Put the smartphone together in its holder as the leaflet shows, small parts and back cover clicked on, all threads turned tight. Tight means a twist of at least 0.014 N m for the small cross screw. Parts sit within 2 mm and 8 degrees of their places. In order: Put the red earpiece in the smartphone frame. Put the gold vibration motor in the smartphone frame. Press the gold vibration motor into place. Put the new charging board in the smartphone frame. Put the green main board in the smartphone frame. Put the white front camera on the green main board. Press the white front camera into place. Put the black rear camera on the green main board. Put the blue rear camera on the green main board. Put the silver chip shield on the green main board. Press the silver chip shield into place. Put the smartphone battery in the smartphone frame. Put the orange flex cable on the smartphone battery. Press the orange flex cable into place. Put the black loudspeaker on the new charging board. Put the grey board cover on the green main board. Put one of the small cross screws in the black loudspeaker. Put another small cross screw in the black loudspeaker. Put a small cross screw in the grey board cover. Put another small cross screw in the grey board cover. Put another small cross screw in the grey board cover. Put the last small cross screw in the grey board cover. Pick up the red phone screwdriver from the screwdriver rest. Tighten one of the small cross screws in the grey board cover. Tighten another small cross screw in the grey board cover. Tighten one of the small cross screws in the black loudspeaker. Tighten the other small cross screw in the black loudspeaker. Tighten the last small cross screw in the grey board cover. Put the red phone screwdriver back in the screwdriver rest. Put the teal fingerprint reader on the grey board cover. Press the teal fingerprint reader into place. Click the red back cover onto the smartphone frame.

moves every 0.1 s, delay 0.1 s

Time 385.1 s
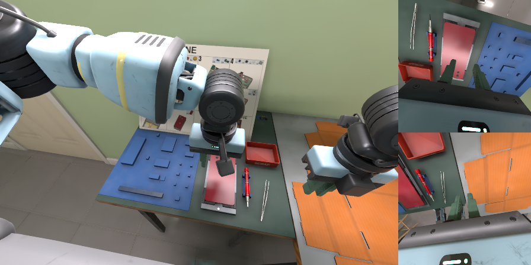C549 R563590282500600498599499485015e630530246 L505593300501600499401501517040e432523304 E509549

L471480499
L476483498
L480486499
L488492499
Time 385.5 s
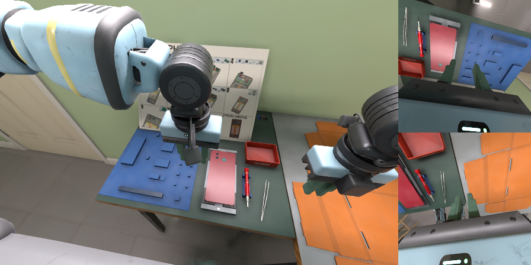C549 R563590282500600498599499485015e630530246 L493583299501600499401501517040e416517301 E509549

L496497500
hold
hold
hold
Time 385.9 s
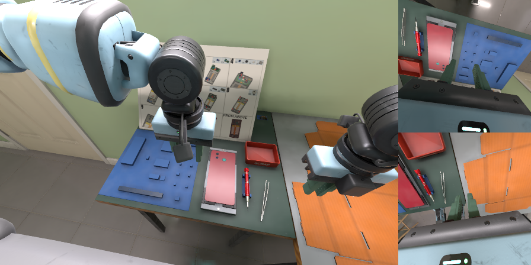C549 R563590282500600498599499485015e630530246 L491583299500600499401501517040e415517300 E509549

hold
hold
hold
hold
